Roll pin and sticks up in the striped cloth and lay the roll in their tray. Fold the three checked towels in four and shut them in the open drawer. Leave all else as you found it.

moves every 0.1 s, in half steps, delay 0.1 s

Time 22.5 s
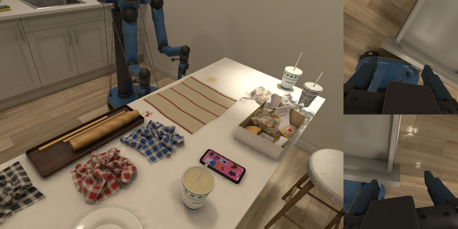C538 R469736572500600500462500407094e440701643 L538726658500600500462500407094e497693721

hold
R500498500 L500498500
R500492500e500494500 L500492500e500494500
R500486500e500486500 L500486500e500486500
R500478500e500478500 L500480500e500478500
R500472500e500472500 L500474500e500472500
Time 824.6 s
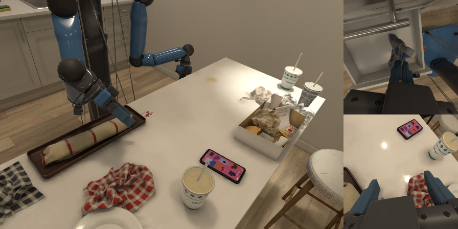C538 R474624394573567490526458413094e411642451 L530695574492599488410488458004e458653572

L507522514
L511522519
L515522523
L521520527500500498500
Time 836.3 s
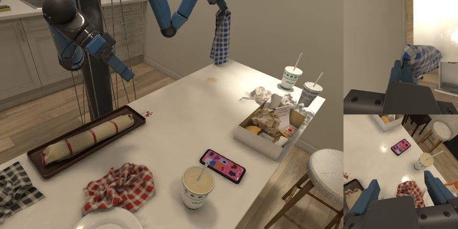C538 R474583394573567490526458413094e411601451 L583576588571570509438568460004e504605577

L511494413490510499500
L509494413490510499500
L505496416488510501500
L502498418488510501500
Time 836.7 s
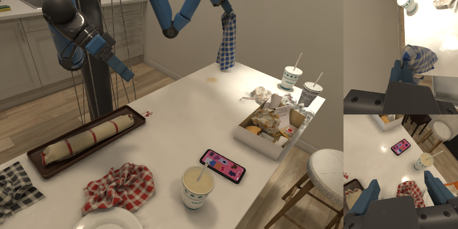C538 R474583394573567490526458413094e411601451 L586575569572570499436565460004e506604571

L500498420486508501500
L498498422486506503500
L494500422486506505500
L492500420484506505500
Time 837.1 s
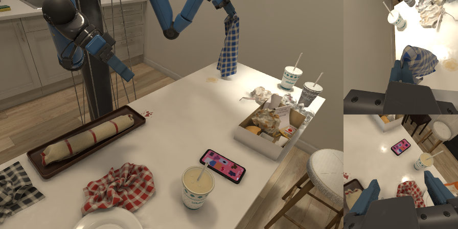C538 R474583394573567490526458413094e411601451 L586575551570570488432560457004e507603565

L488500419484506505500
L486500421486506505500
L487500437488504503500
L490500457490502503500
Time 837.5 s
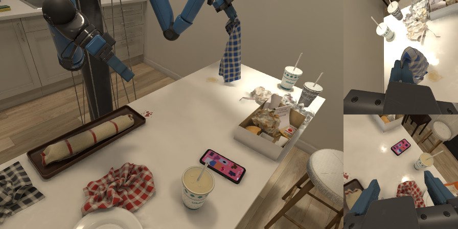C538 R474583394573567490526458413094e411601451 L583575534567571478429553454004e506603559

L493500478
hold
hold
hold
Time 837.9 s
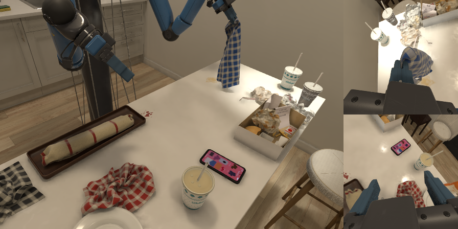C538 R474583394573567490526458413094e411601451 L582575530566571475428551452004e506603558

hold
hold
hold
hold
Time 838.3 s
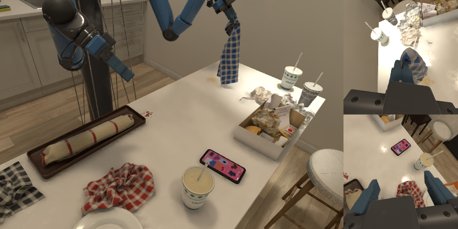C538 R474583394573567490526458413094e411601451 L582575530566571475428551452004e506603558

hold
hold
hold
hold
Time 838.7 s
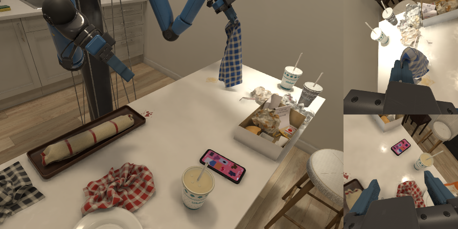C538 R474583394573567490526458413094e411601451 L582575530566571475428551452004e506603558

hold
hold
hold
hold
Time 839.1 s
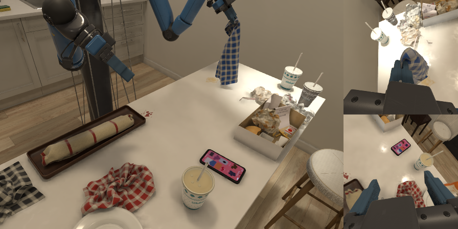C538 R474583394573567490526458413094e411601451 L582575530566571475428551452004e506603558

hold
hold
hold
hold
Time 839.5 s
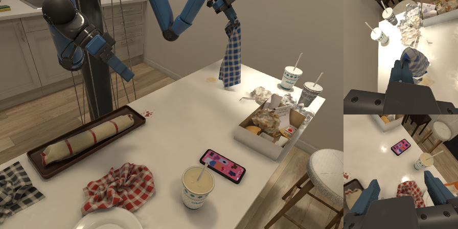C538 R474583394573567490526458413094e411601451 L582575530566571475428551452004e506603558

hold
hold
hold
hold
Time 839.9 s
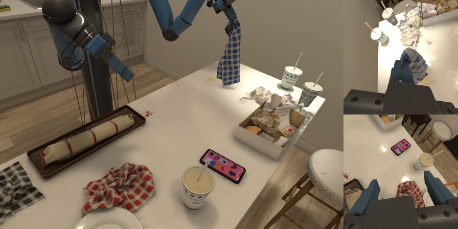C538 R474583394573567490526458413094e411601451 L582575530566571475428551452004e506603558

hold
hold
hold
hold
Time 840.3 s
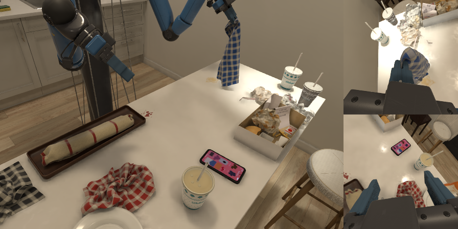C538 R474583394573567490526458413094e411601451 L582575530566571475428551452004e506603558

hold
hold
hold
hold
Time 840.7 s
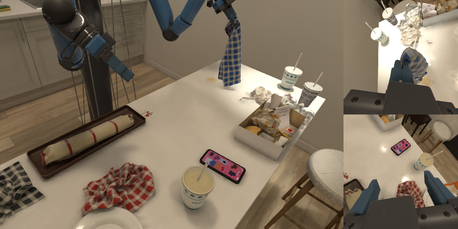C538 R474583394573567490526458413094e411601451 L582575530566571475428551452004e506603558

hold
hold
hold
hold
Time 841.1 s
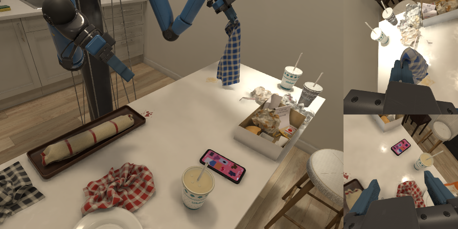C538 R474583394573567490526458413094e411601451 L582575530566571475428551452004e506603558

hold
hold
hold
hold
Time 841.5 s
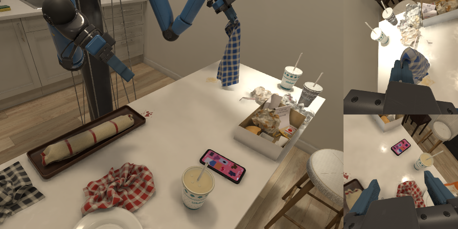C538 R474583394573567490526458413094e411601451 L582575530566571475428551452004e506603558

hold
hold
hold
hold
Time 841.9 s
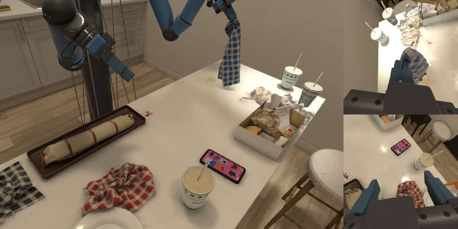C538 R474583394573567490526458413094e411601451 L582575530566571475428551452004e506603558

hold
hold
hold
hold
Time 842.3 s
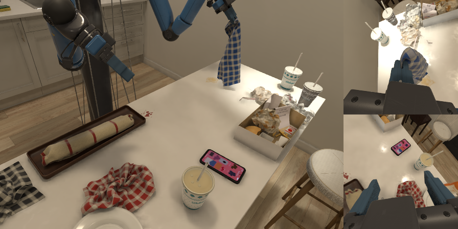C538 R474583394573567490526458413094e411601451 L582575530566571475428551452004e506603558

hold
hold
hold
hold
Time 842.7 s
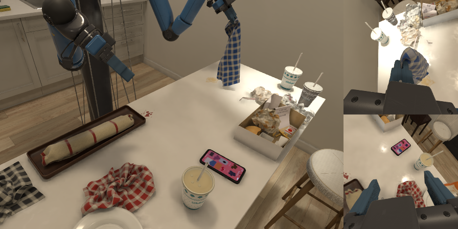C538 R474583394573567490526458413094e411601451 L582575530566571475428551452004e506603558

L493506488498500502500
L487516477496500506500
L480524465495500510500
L474530457493500512500
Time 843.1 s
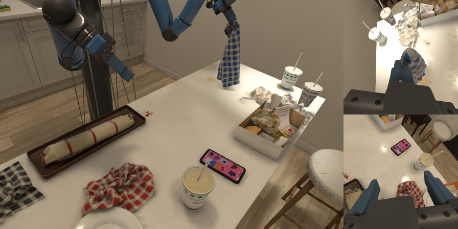C538 R474583394573567490526458413094e411601451 L580577526564572474427547451004e504603557

L469532454493500512500
L467530452493500512500
L465528450495502514500
L465528452495502514500
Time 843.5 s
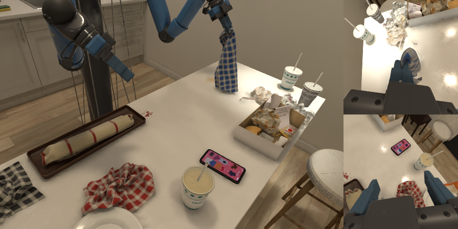C538 R474583394573567490526458413094e411601451 L573584516557577470423538449004e500605555

L465528452495502514500
L465528454497502514500
L465530454499500516500
L464532456499498516500
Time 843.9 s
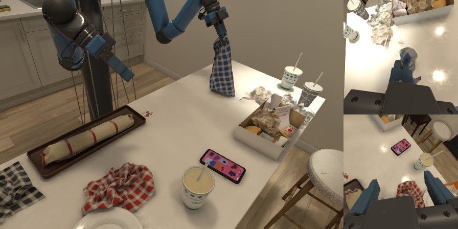C538 R474583394573567490526458413094e411601451 L567590506549581468419529449004e497605553

L464530456499496516500
L464532456499498516500
L464530456499498516500
L464532458499498516500
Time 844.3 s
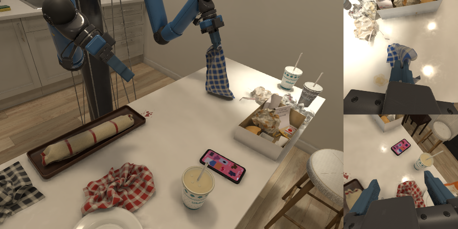C538 R474583394573567490526458413094e411601451 L558598495539587469417518447004e494605549

L464532460501496514500
L464534460503496512500
L464534460505496512500
L466534460505494512500
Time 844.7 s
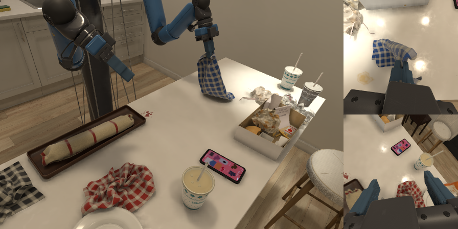C538 R474583394573567490526458413094e411601451 L550606486531591471417510445004e491605546

L466534460505494512500
L464534462507496512500
L464534462507496512500
L466536462505494512500
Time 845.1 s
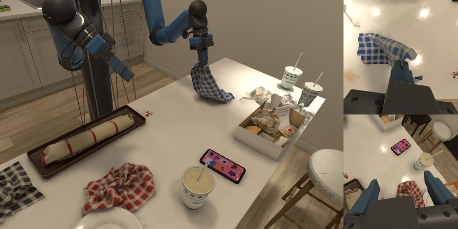C538 R474583394573567490526458413094e411601451 L542613477524594477419506442004e489604542

L466536464505494512500
L466538464507496512500
L466538464507496510500
L468538464504496508500
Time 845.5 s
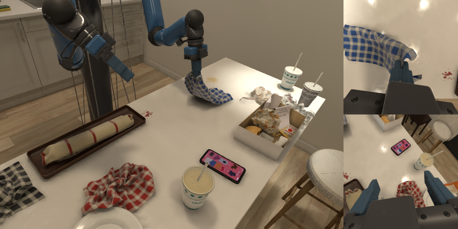C538 R474583394573567490526458413094e411601451 L535622469516597483421502439004e488603538

L468538466504496506500
L466540466506496508500
L466540466506496508500
L468540466506496508500
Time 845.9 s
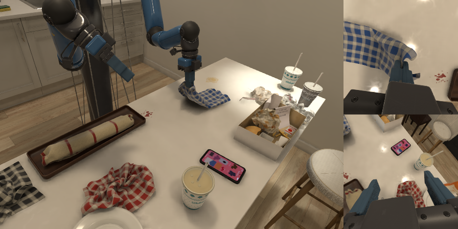C538 R474583394573567490526458413094e411601451 L529630462512598487423501436004e487602535

L470540468504496506500
L468542470504496506500
L468544468504496504500
L470544468504496502500
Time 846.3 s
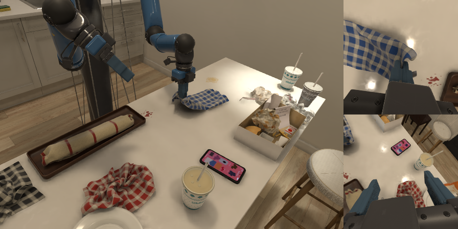C538 R474583394573567490526458413094e411601451 L521640454508599493425501434004e485599529

L470546468504496500500
L472544469504496500500
L475540475504496502500
L479536479504498502500
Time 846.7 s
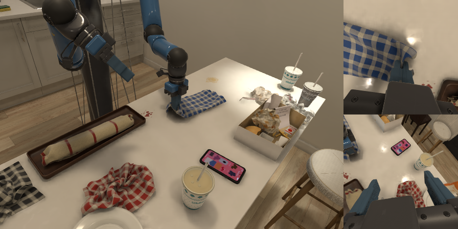C538 R474583394573567490526458413094e411601451 L515651447507600497427503432003e484596523

L485528487
L492516492502500500500
L496508496
hold
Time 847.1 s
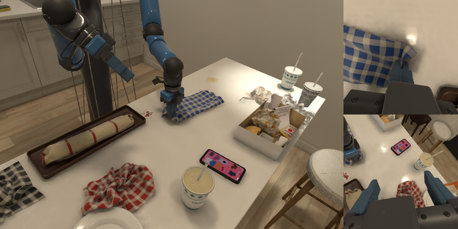C538 R474583394573567490526458413094e411601451 L512656444507600500427505432003e484594520

hold
hold
L500498500500498500533
hold
L500498500500500500500
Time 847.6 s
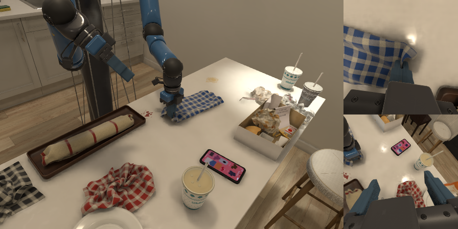C538 R474583394573567490526458413094e411601451 L512656444507600500428505431003e484594520

L500500502
hold
hold
hold
